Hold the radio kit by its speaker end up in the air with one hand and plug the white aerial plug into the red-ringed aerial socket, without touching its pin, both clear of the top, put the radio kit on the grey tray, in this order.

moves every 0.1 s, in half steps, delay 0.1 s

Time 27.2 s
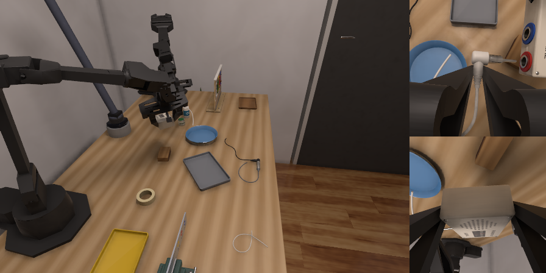C533 R465601429487588547409508460056 L476602455517586451412491453008

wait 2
L496482491
L494482490
L488482488
L484484487
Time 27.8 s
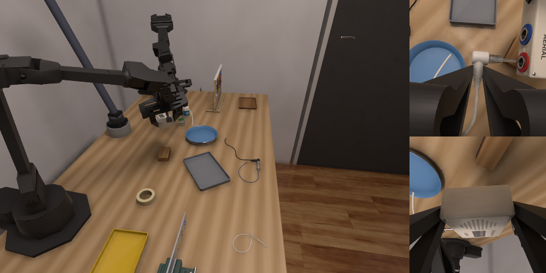C533 R465601429487588547409508460056 L475602454517586451412491453008

L479484485
L478484483
L482486482
L486486482495502498500
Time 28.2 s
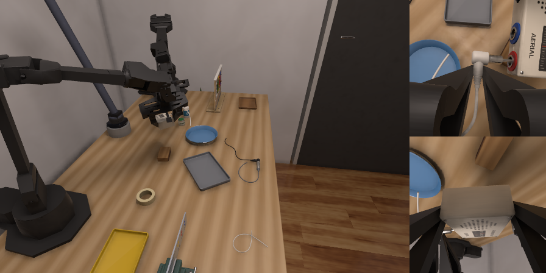C533 R465601429487588547409508460056 L472602453517586451412491453008

L491486484
L494486485
hold
hold
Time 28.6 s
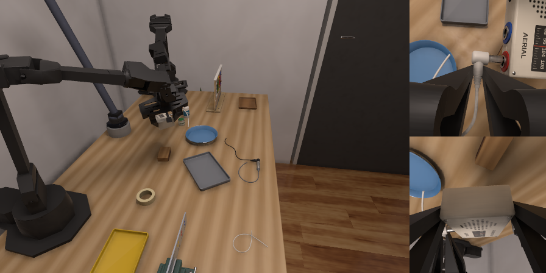C533 R465601429487588547409508460056 L471603452517586451412491453008

L498482490
hold
L499480492
L497466497491500499500
L497454503488500498500
L498450505
hold
L498450505
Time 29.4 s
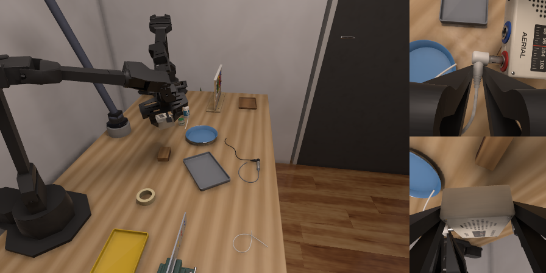C533 R465601429487588547409508460056 L471603452517585451412491453008

hold
hold
hold
hold
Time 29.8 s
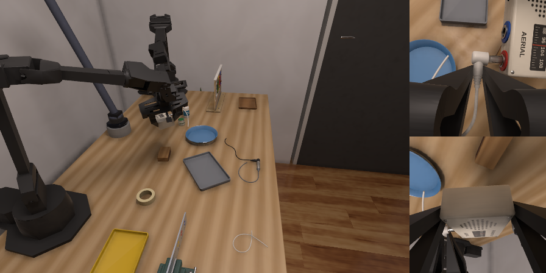C533 R465601429487587547409508460056 L471603453517585451412491453008

hold
hold
hold
hold
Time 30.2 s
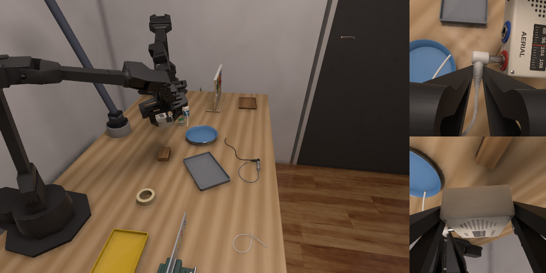C533 R465601429487587547409508460056 L471603453517585451412491453008

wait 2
R505492502504504498500 L487450499488502498500
R510494502504506498500 L474450494487504501500
R514492503504510498500 L462464487490506502500
R517490504506512498500 L452478479493508505500
R519490503 L445482477
R519488503506514498500 L437484474493510505500
R521488504 L429484471
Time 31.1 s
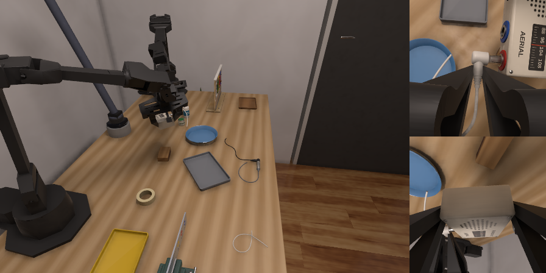C533 R465601429487587547409508460056 L470603453517586451413490452008

R523486503506516498500 L420484470493512505500
R526484506507518497500 L415480468492514506500
R526482506508520499500 L411478468
L413476469489518505500
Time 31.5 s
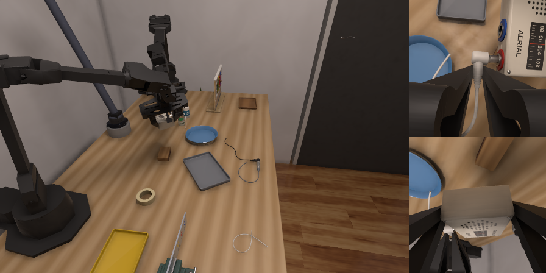C533 R465602429488588547409508460056 L469604452517586452413490451008

R525482507508518499500 L418474469
R512486508506512500500 L443466478489514500500
R501490508504504500500 L470460486490510496500
R492494508503498501500 L490458491490506496500
R485496506501494502500 L505458496491504493500
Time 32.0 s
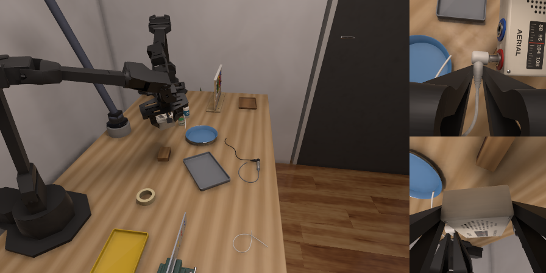C533 R466602429488588547408508461056 L469604452517586452413490451008

L507458495491502493500
L507458495
R490496508502496499500 L502458495490502496500
R492494508502498499500 L497458493
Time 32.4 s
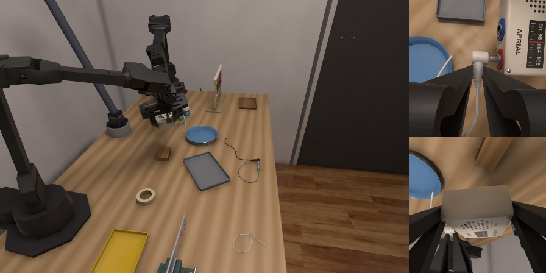C533 R465602428487588547409508460056 L468604452518586452413491452008

hold
R495494509
L497458493490504498500
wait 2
R500494506504502498500 L486462493491504499500
R507494506504506498500 L477468492492504501500
R513492505506510498500 L464474487493506503500
R515490505506512498500 L454480482
R518488506 L446482479493508505500
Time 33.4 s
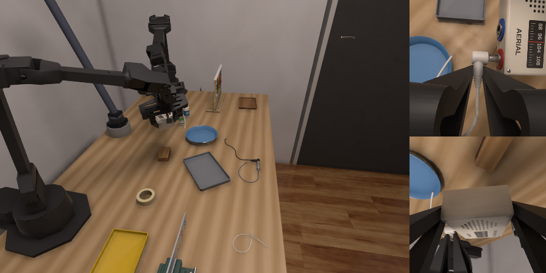C533 R465602428487587547409508460056 L468604452518586453413491452008

R519488505506514498500 L440482475
R519486505 L435482473492512506500
R522484506 L428480472
R522484506506516500500 L425480471
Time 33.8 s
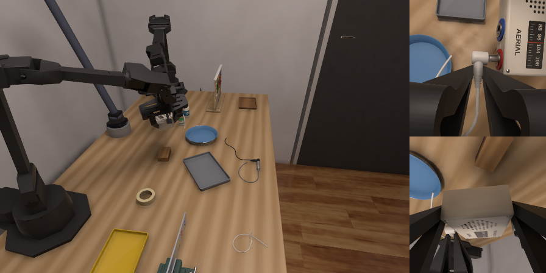C533 R465602428487587547408508460056 L468604452517587453413491451008

R524484505 L426478472
R524484505506518498500 L431478475
L431478475491514504500
L433476474491514504500
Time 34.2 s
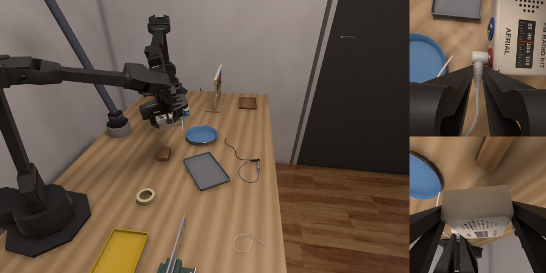C533 R465603429487587547408508461056 L466605451517587453413490451008

R522482506506516498500 L436474477
R515486505504510498500 L459468485490510502500
R503488503504504498500 L484460492490506498500
R496492502502498499500 L503460497491504495500
R491496499500494500500 L518460501491502493500
R489496500 L518460501491500493500
L516460502
